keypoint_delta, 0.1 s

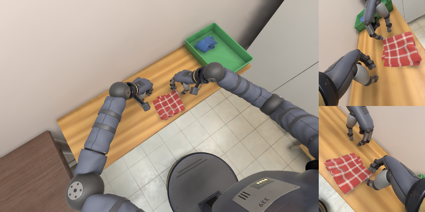R 86 703 337, -9 98 -16, -81 3 59, 28, tips 15 25 125, 24 68 125, 6 69 125, -10 41 66, -21 39 60. L -67 703 313, 0 100 0, -60 0 -80, 23, tips 14 -19 124, 21 -57 125, 4 -57 125, -9 -40 66, -21 -39 60. Base. Camera 751, -1 94 34, 100 1 0

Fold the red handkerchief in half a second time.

R501503500489499497497498492t500500500i500500500m500500500r500500500l500500500 L503501502501500493509500498t500500500i500501500m500499500r500500500l500500500 B500500500
